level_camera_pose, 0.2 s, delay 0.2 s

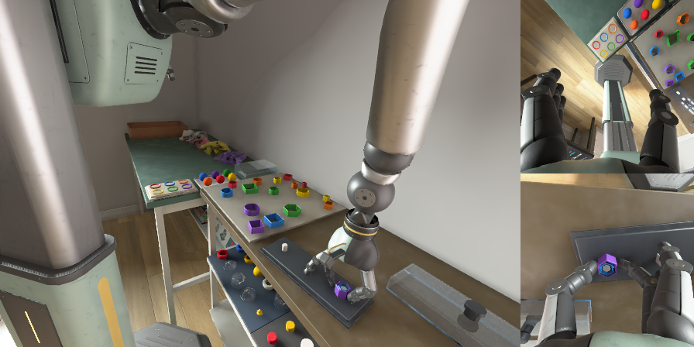R 195 403 379, -2 100 3, -62 -3 78, 27, tips 0 -23 145, 23 78 145, 0 21 146, -23 84 143. L -377 -6 885, 0 100 0, 97 0 -24, 126, tips 0 76 145, 23 -74 147, 0 -74 147, -23 -74 147. Camera 435, 2 36 93, 100 -4 0
R549601345498600503438497578027t500500500i500500500m500500500r500500500 L406498471500600500597500476126t500500500i500500500m500500500r500500500

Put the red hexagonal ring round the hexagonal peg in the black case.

R549592351498600503439497579046t500490500i500519488m500509500r500514491
